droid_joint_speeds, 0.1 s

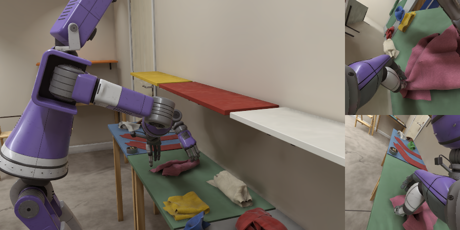R joints 88 7 -109 88 50 -34 33, 393 161 55, -1 1 -100, 37 93 0, 55, tips 15 12 124, 21 82 125, 4 82 125, -12 82 122. L joints 77 31 -81 52 115 -44 -99, 592 153 40, 34 0 -94, 0 100 0, 0, tips 15 -41 122, 21 -55 125, 4 -55 124, -13 -51 121. Torso joints 491. Base. Camera 17 -1287 605, 31 93 -22, 95 -32 -2

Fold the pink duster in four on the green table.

[-0.11, -0.04, -0.03, -0.14, -0.05, 0.08, -0.04, 0.42, 0.000, 0.000, 0.000, 0.000, 0.000, 0.000, 0.000, 0.000, 0.000, 0.000, 0.000, 0.000, 0.00, 0.00, 0.00, 0.00, 0.00, 0.00, 0.00, 1.00, 0.000, 0.000, 0.000, 0.000, 0.000, 0.000, 0.000, 0.000, 0.000, 0.000, 0.000, 0.000, 0.000, 0.000, 0.000, 0.00]
